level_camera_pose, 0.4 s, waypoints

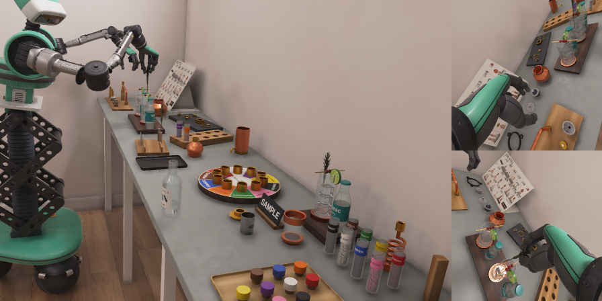R -362 281 2084, 2 100 9, 56 -8 82, 14, tips 15 31 125, 24 58 125, 7 61 126, -10 41 61, -21 41 55. L -535 325 2459, 1 100 -1, -97 1 26, 52, tips 15 -13 124, 24 -80 125, 6 -80 125, -10 -40 66, -21 -39 59. Base. Camera 568, 2 30 95, 100 -7 0
R410570771502600509556492582014t500500500i500500500m500500500r500500500l500500500 L366581865501600499403501526052t500500500i500500500m500500500r500500500l500500500 B500500500

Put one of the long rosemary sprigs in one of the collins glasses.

R410584771502600506556494583000t500506499i500497499m500498499 Ll500499499
